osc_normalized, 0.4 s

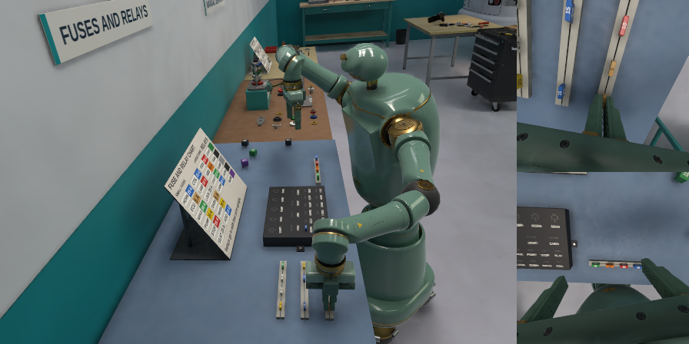R 411 -26 257, 0 0 -100, 0 -100 0, 110. L 501 632 28, 1 1 -100, -97 26 -1, 4. Base. Camera 724 1247 765, -11 -87 -48, -98 17 -8

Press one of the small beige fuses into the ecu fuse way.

[0.000, 0.000, 0.000, 0.000, 0.000, 0.000, -1.00, -0.014, -0.155, 0.306, 0.000, 0.000, 0.000, 1.00, 0.000, 0.000, 0.000]
